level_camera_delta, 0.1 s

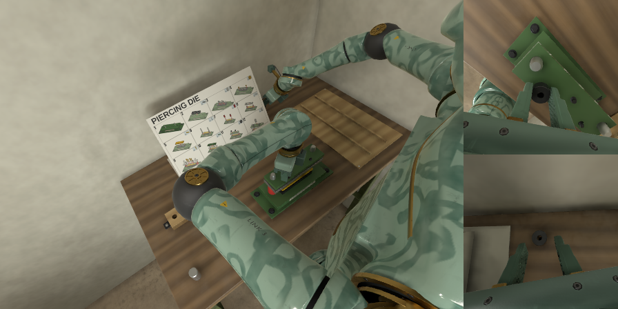R 71 724 838, -40 83 39, 70 0 72, 42. L 91 643 407, 0 100 0, 40 0 92, 25. Base. Camera 779, -9 79 61, 99 12 0

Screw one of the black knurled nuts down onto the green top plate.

R500500500 L500500499500548500475 B500500500
